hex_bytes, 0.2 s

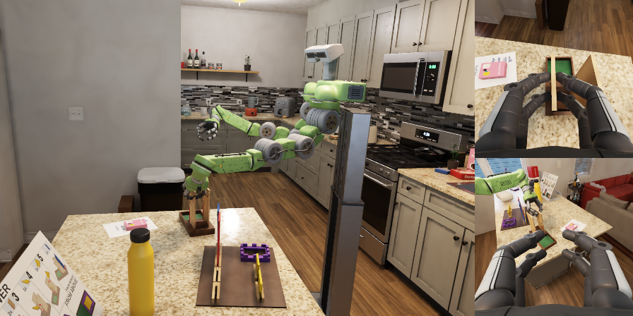R -163 343 1886, -26 38 -89, -96 0 28, 27, tips 18 -22 147, 18 21 146, -18 21 147, -18 -21 147. L -171 526 1461, -22 69 69, 95 -1 32, 4, tips 19 9 146, 18 -12 146, -18 -10 146, -18 9 146. Base. Camera 1620, 1 24 97, 100 -4 0

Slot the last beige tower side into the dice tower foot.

800800800800800800C81800800800800800800800800800800800800800800800800800800E1D8008668098007B18098007A4808800861809800800800
